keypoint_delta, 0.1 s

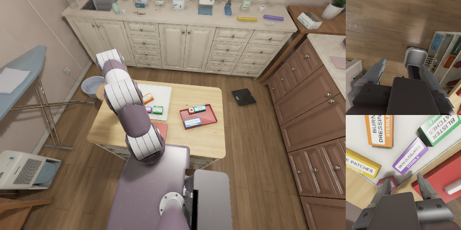R -265 806 484, 1 100 0, 79 -1 -61, 72. L -491 641 -308, 0 100 0, 12 0 99, 94. Base. Head -83 62. Camera 885, 0 88 47, 100 0 0

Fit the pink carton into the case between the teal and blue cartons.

R454502510492499494501502506 B500500500
